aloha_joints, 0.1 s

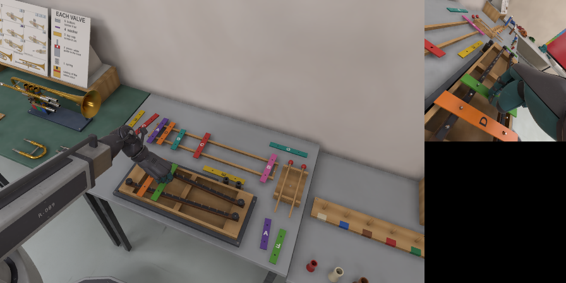R joints -19 71 65 -41 -74 103, 596 65 70, 4 -3 -100, 33 -94 4, 1, tips 15 39 121, 23 48 119, 6 60 124, -8 29 65, -17 31 57. Torso joints 701. Base. Camera 263 -474 1000, 48 43 -76, 68 -74 1
[-0.334, 1.242, 0.065, -0.719, -1.294, 1.801, 0.01, 0.015, 0.039, 0.121, 0.023, 0.048, 0.119, 0.006, 0.060, 0.124, -0.008, 0.029, 0.065, -0.017, 0.031, 0.057, 0.701, 0.000, 0.000, 0.000]

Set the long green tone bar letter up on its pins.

[-0.334, 1.242, 0.065, -0.719, -1.294, 1.801, 0.00, 0.016, 0.041, 0.119, 0.023, 0.055, 0.121, 0.006, 0.057, 0.121, -0.008, 0.029, 0.069, -0.017, 0.031, 0.062, 0.701, 0.000, 0.000, 0.000]
